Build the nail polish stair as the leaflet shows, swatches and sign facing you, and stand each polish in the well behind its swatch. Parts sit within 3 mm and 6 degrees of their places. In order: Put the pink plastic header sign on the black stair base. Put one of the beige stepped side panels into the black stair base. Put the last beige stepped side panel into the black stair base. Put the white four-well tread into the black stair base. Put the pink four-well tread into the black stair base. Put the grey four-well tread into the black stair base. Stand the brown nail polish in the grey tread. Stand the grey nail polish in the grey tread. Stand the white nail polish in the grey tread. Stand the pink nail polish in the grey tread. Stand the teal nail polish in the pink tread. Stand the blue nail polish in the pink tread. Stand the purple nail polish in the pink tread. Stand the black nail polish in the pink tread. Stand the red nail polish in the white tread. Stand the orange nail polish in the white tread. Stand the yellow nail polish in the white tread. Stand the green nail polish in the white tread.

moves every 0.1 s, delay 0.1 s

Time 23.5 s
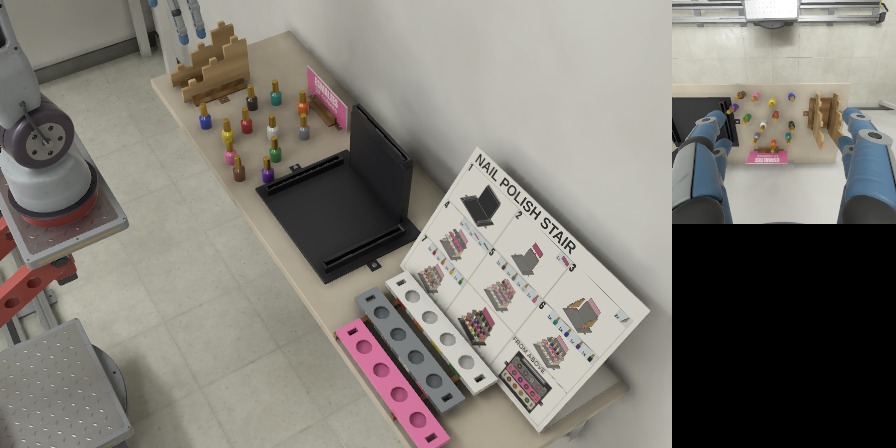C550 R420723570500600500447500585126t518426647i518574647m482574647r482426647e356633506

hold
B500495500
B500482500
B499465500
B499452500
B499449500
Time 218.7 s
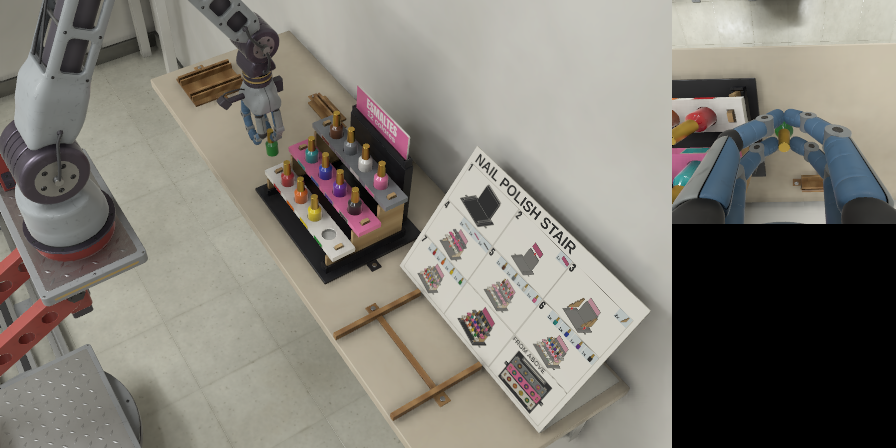C550 R460778543500600500448500585000t518494646i518507646m482513647r482486647e408643509

R493464458
R501468455
R509472453
R517476453
R523479453
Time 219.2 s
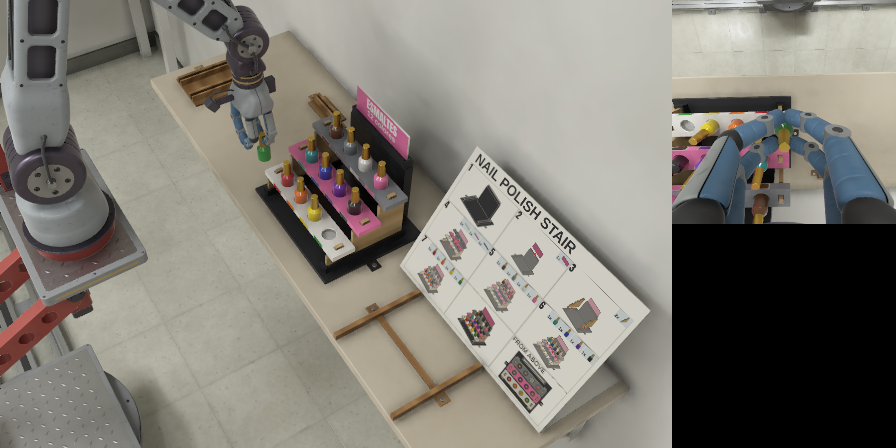C550 R461762520500600501448499585000t518494646i518507646m482513647r482486647e395637495

R528482454
R531486455
R534491456
R536495456
R537503459
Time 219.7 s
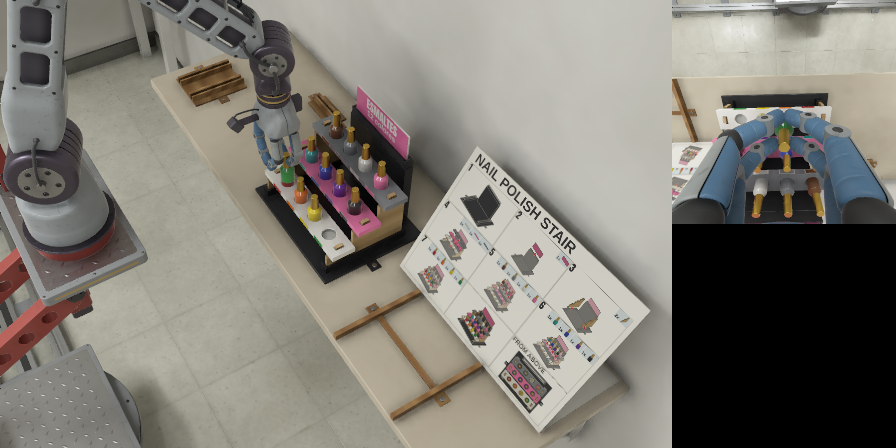C550 R476756497500600501448499585000t518494646i518507646m482513647r482486647e400638489

R538513463
R535525470
R530533477
R521534486
R512529493
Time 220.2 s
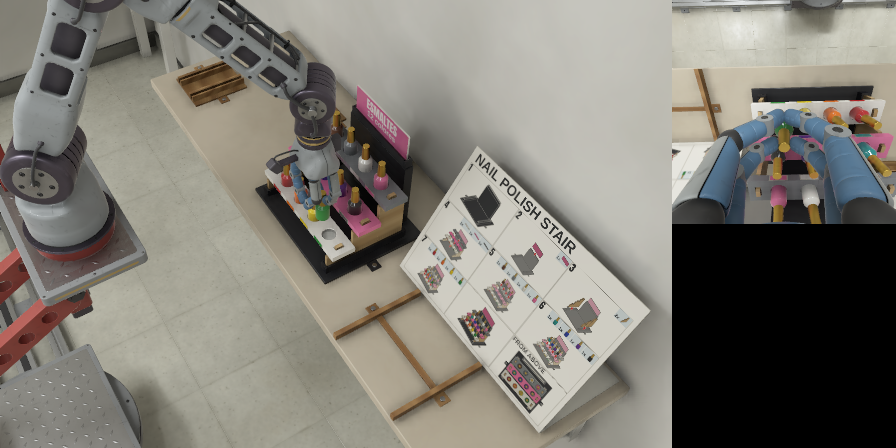C550 R492768483499600500448499585000t518494646i518507646m482513647r482486647e419645484

R504520498
R501511500
R500504500
R500501500
hold
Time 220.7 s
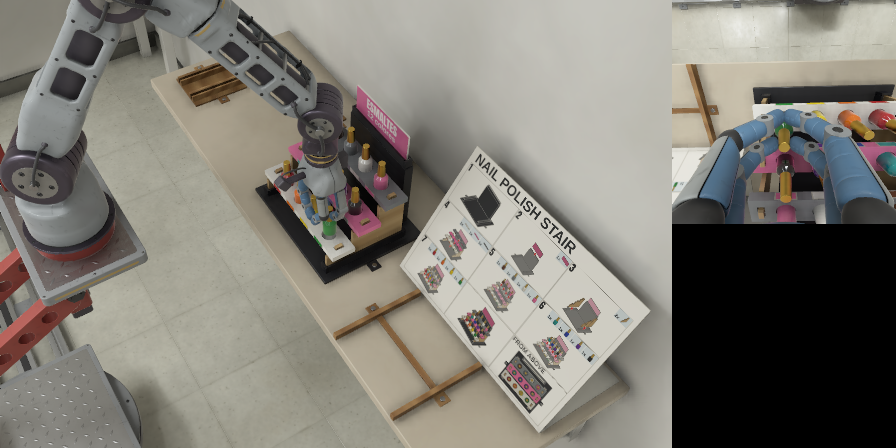C550 R493774482500600500448500585000t518494646i518507646m482513647r482486647e423647484

hold
R500504500
R500508500
R500512500
R499512500
R500510500
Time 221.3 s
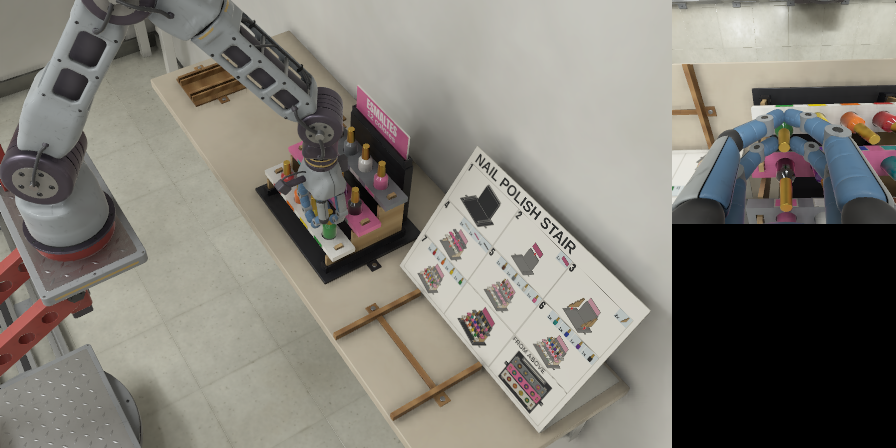C550 R493777482500600500448500585000t518494646i518507646m482513647r482486647e425649484

R500506500
hold
hold
Rt500500499i500498499m500496499r500504499
R500500500t500493500i500506500m500502499r500498499
Rt500485500i500514500m500508500r500492500
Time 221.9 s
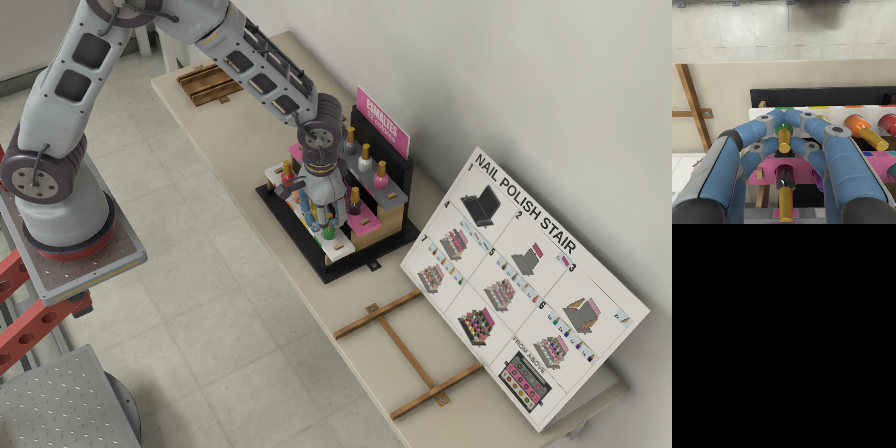C550 R493779482500600500448500585000t518493646i518507646m482513646r482486647e426649484

Rt500484501i500516501m500510500r500490500
Rm500509501
Rt500495500
Rm500502500
R500498500t500498500i500503500m500502500r500498500
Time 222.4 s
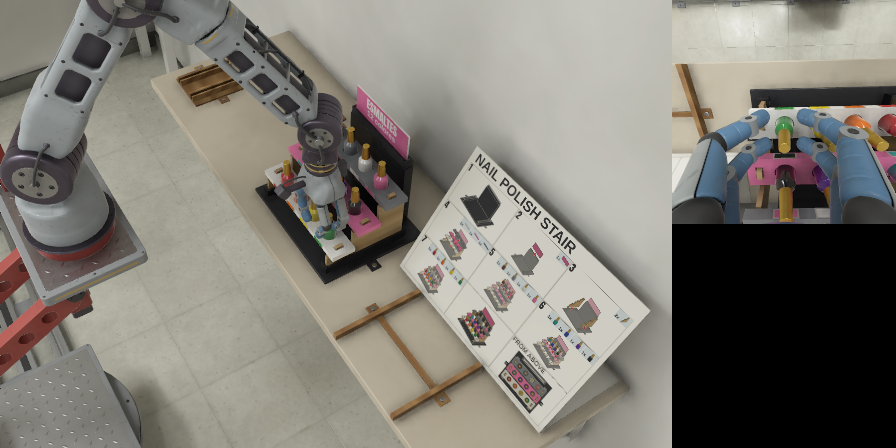C550 R493779482500600500448500585031t518476647i518523647m482524647r482476647e426649484

R500494499t500495500i500506500m500505500r500495500
R500488500t500492500i500509500m500508500r500491500
R499480500t500489500i500511500m500511500r500489500
R496473503t500489500i500511500m500512500r500488500
R489466506t500489500i500512500m500512500r500488500
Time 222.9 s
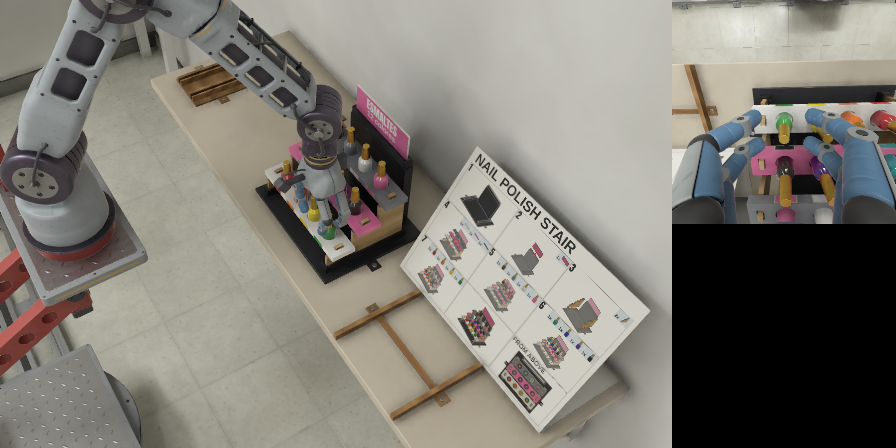C550 R493771482500600500448500585055t518464647i518535647m482535647r482465647e421646484

R482465511t500489500i500512500m500512500r500488500
R475466514t500489500i500512500m500512500r500489500
R472470517500500500500t500489500i500512500m500512500r500489500
R469473518t500489500i500512500m500512500r500489500
R471479517t500489500i500511500m500511500r500488500
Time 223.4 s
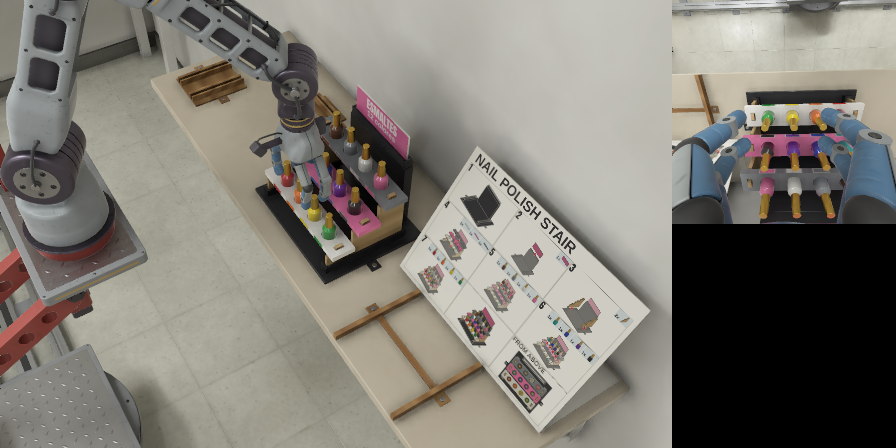C550 R481755490501600500448501585090t518447647i518553647m482553647r482448647e402638487

R474489515501500500500t500490500i500510500m500510500r500489500
R482499511
R490507506
R497509502
R500507500
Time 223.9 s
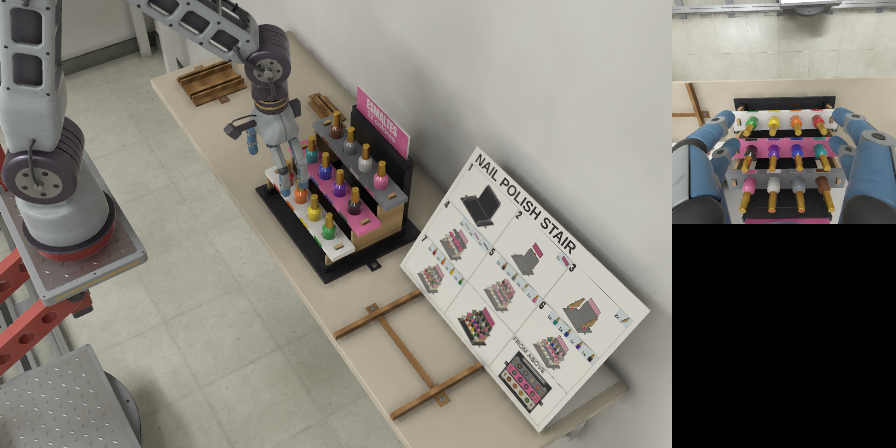C550 R473754495501600501448500585110t518437647i518563647m482563647r482437647e395636488

hold
hold
R500500500
hold
hold
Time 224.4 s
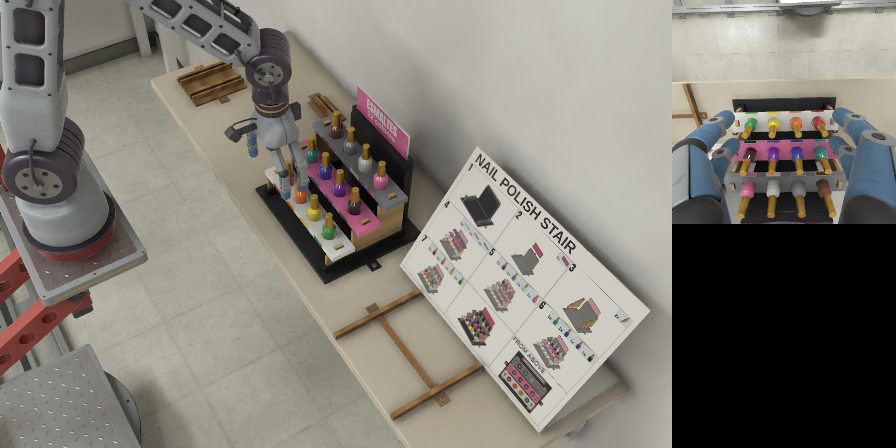C550 R473755494501600501448500585110t518437647i518563647m482563647r482437647e396636488

hold
hold
hold
hold
hold
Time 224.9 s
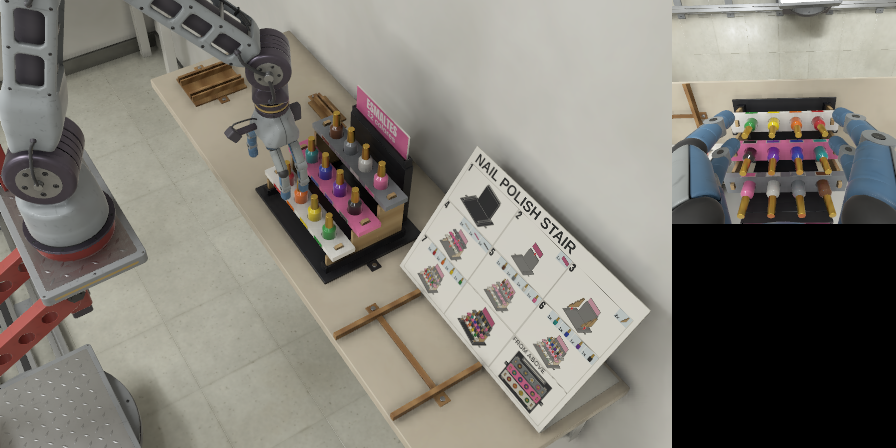C550 R473755494501600501448500585110t518437647i518563647m482563647r482437647e396636488

done
